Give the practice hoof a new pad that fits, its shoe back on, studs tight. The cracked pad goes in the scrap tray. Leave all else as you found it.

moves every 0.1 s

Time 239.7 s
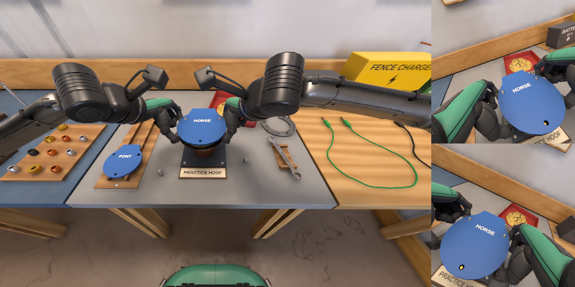C548 R505568323473596502500498600020t518523606i517572607m506543575r490540567l479539560e602534279 L477568323540592502499503400020t517477606i517429608m506456574r490459566l478461560e385553259 E500534

R504502501t498499502 L496501500
R505503500 L497501500
R505503500 L497502500t500501501
R504504500i500499500 L497502500
R503504500 L496503500i500499500
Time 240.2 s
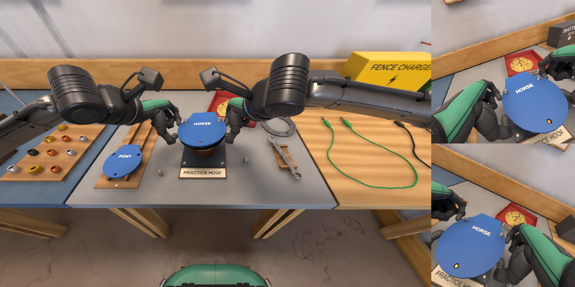C548 R507569323473596502500498600020t517523607i517572607m506543575r490540567l479539560e604533277 L475569323540592502499503400020t516478607i517429608m506456574r490459566l478461560e384553257 E500534

R504505500 L496503500t500501501
R506504500 L495501501t501500499
R506499500t500500499 L494498500t501499499
R505493499t501500499 L494493499i500501500
R504488499 L496488499
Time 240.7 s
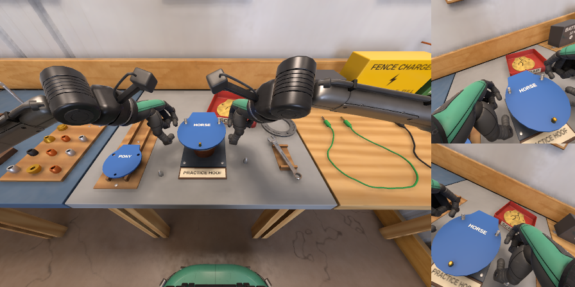C548 R509570323473596502500498600020t516522607i517571607m506543575r490540567l479539560e606534275 L473569323540592502499503400021t516478606i517428608m506456574r490459566l478461560e382552254 E500534

R503481500 L498481500
R502478500 L499478500
R501483500 L499484500
hold
L500499500
